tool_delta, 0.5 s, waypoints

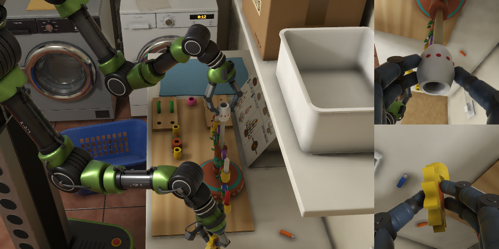R 72 1061 722, 11 99 11, -71 0 71, 11, tips 0 -15 146, 12 11 146, -12 14 146. L 112 883 1084, 8 92 -37, 97 0 23, 35, tips 0 26 145, 12 -26 147, -12 -26 146. Base. Camera 1233, 0 66 75, 100 0 0

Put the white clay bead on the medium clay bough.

R500500500500500500489t500522490i500485494m500482493 L505501510500500500485t500484495i500513497m500512497 B500500500
